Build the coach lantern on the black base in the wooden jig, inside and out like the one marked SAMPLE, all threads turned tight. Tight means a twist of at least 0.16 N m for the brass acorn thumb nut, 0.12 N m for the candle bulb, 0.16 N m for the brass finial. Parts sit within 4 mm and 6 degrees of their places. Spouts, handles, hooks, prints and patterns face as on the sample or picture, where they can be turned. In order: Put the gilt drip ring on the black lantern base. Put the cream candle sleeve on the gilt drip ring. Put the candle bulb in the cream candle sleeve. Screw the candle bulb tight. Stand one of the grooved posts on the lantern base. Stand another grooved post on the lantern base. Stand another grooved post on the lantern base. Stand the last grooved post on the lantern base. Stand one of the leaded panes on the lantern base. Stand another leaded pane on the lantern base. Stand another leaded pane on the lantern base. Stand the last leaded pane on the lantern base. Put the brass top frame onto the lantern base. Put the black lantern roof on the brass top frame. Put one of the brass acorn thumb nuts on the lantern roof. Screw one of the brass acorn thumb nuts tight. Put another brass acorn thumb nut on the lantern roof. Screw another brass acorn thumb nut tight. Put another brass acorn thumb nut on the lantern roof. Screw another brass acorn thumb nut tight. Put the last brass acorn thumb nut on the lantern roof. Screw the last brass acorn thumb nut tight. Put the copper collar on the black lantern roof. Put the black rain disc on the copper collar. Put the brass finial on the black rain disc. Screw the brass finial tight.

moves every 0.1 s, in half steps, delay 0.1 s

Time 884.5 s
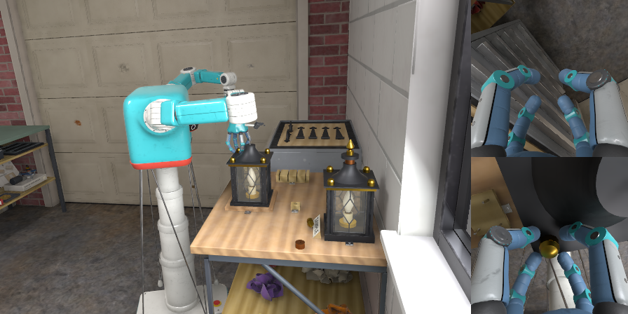C517 R497611624500600500409500459032t500477623i523500623m500523623r477500623e501554552 L487603753500600501400500507033t500523623i523500623m500477623r477500623e430547798

R499496498500388500500
R499498498500388500500
R497498500500386500500
R498498501500386500500
R498498501502386499500e500502503
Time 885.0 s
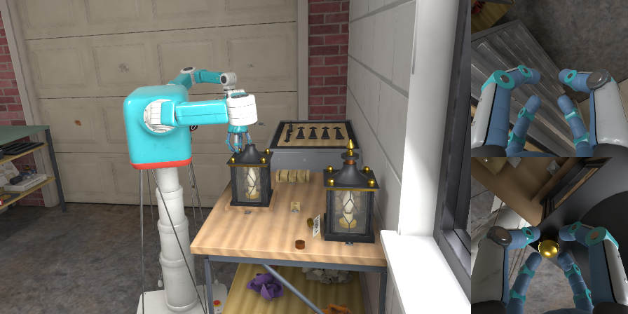C517 R497610624500600500489500401032t500477623i523500623m500523623r477500623e501556552 L487603753500600501400500507033t500523623i523500623m500477623r477500623e430547798

R499498498502388499500
R499496498500386500500
R499498498500386500500
R500498500500388500500
R499498498499386498500
